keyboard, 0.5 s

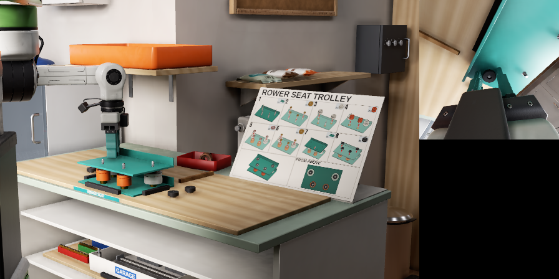R -282 360 1825, 0 100 0, -3 0 -100, 35. Base. Camera 449, 0 17 98, 100 0 0

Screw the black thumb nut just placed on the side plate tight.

> q60
